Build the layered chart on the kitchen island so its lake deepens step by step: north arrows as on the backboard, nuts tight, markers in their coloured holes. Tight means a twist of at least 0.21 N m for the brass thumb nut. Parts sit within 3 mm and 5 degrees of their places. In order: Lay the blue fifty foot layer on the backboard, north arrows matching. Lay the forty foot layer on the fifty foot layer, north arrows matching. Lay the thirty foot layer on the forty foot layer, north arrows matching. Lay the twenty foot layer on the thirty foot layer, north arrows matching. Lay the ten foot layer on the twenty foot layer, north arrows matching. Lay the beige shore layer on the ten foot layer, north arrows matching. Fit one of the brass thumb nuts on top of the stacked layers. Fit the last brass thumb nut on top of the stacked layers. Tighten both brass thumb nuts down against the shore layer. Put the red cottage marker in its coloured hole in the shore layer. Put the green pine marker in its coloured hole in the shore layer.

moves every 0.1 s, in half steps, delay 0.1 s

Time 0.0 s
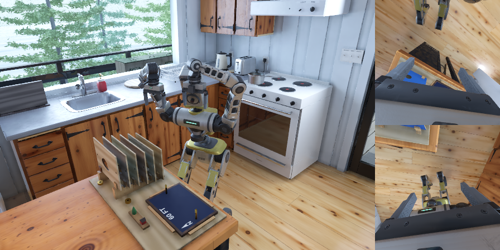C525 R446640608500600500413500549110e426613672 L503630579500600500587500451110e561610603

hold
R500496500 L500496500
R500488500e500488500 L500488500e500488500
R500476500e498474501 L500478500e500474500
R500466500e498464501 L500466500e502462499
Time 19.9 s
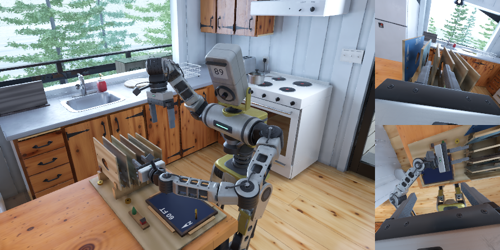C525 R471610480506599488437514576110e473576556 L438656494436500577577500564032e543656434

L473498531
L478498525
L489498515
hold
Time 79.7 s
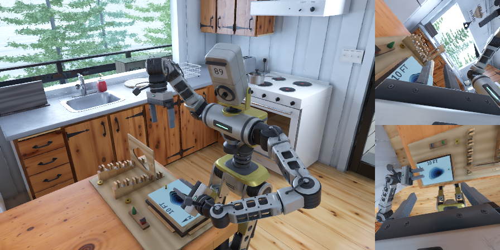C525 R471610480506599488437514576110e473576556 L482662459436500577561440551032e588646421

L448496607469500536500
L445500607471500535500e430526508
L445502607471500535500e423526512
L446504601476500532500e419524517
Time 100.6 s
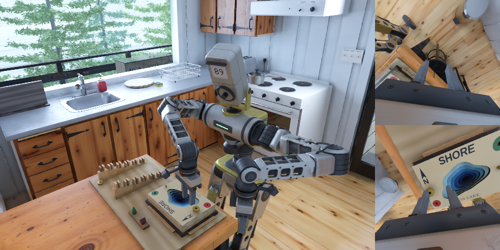C525 R491679454500600500450500587042e474610521 L537672412499600500477500403042e608621427

R390500562500560500500e441470566
R390502562500558500500
R389502561500558500500
R389502561500558500500
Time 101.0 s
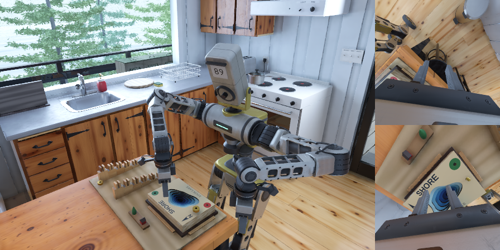C525 R467679468500600500492500600042e460604535 L537672413499600500477500403042e608621428

R389500561501558502500
R389500561501558502500
R389500561500558500500e462512558
R389502561500558500500e458530559
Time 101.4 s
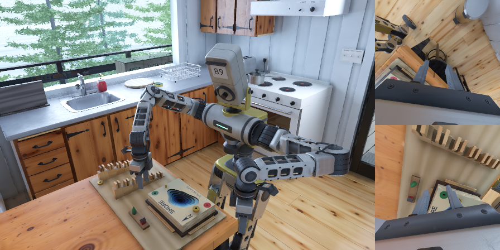C525 R442679481500600500536501593042e451604548 L537672412499600500477500403042e608621428

R388502563500560500500e465528551
R390502562500560500500e470532545
R389500561501558502500e476532536
R389502561503558500500e483530521
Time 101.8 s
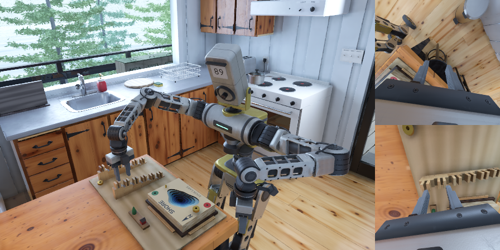C525 R418680495500600499574500568042e443610560 L537672413499600500477500403042e608621428

R389500561500558500500e486532515
R393502560500556500500e488538504
R406502554500550500500e493532490
R424500541501540502500 Le499506498
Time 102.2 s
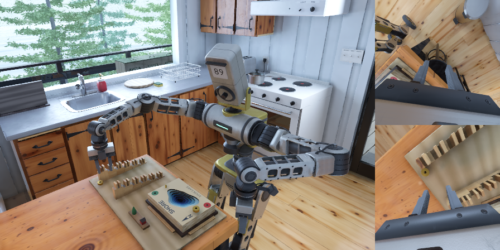C525 R394680508501600500595499530042e440618564 L537672413499600500477500403042e608621428

R456500521501522502500
hold
hold
hold
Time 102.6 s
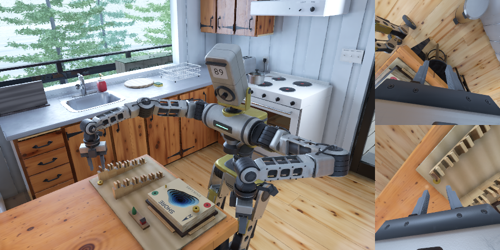C525 R386680512500600500599500516042e440622560 L537672412500600500477500403042e608621427

R500500500
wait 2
R498518501
R496540501
R496562501
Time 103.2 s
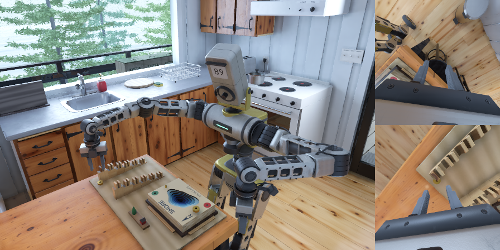C525 R386681512500600500599500517042e440622560 L537672413499600500477500403042e608621427

R497574500498500501500
R500566500
R500548500
R500536500
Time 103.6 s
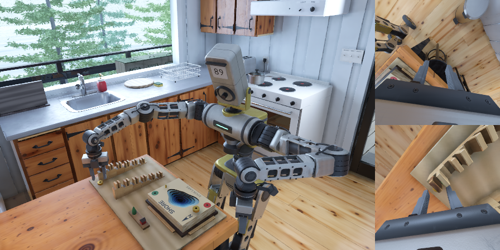C525 R385696512500600500599500517042e439629560 L537672413499600500477500403042e608621427

R500530500
R500516500
hold
R500500500
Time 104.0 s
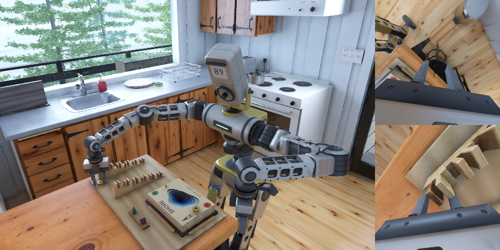C525 R385702512500600500599500517042e438633560 L537672413499600500477500403042e608621427

hold
R500500500500500500460
R500500500500500500460
R500500500500500500462
hold
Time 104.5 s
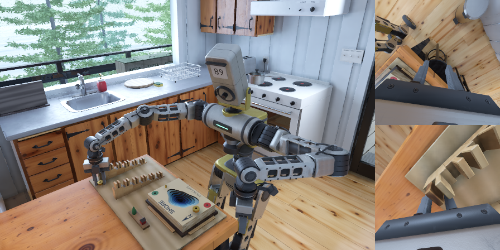C525 R385702512500600500599500517027e438633560 L537672413499600500477500403042e608621427

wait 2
R500476500
R500448500
R500422500
R500414500
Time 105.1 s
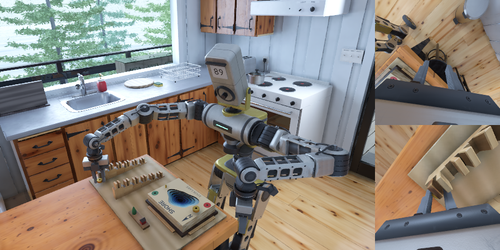C525 R385697512499600500599501517027e438630560 L537672412500600500477500403042e608621427

R500422500
R502438499
R502466499
R500488500
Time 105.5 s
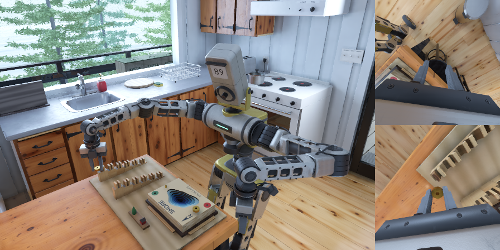C525 R385680512500600500599501517027e439622561 L537672413499600500477500403042e608621427

hold
hold
R529502492500482500500 L480504521502508499500
R561502482500460500500e497466541 L457508543502518499500
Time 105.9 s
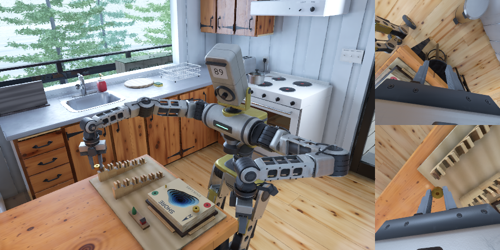C525 R386679512500600500598500518027e440622560 L537672413500600500476500403042e608621427

R589498474500440500500 L435510565500528500500
R612498468502428499500 L423514578498534501500
R620500465502422499500 L416516583500536500500
R621500464500420497500 L415516584501536502500
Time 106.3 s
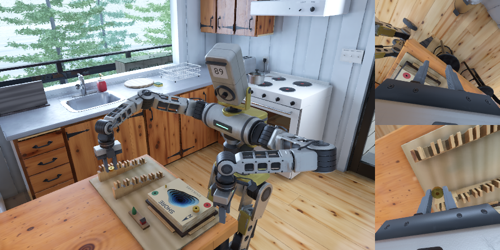C525 R407679506499600500579501561027e439615569 L522675428500600500455500411042e596616425

R621500464499420498500 L416522583501536502500e402476503
R622498466499422498500 L421526579501534502500
R620500465502422499500e510484476 L436524562500528500500
R620502463502420499500e513486462 L455520544501520502500
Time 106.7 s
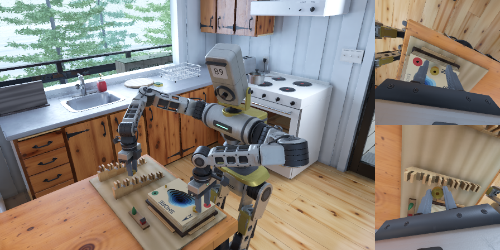C525 R433679499499600500531500595027e440612570 L504680445500600500434500425042e575611425

R620510458500420500500e513496452 L478512520501510502500
R612518458499424498500e513504445 L493504505
R590518464500438497500
R564514473500456500500
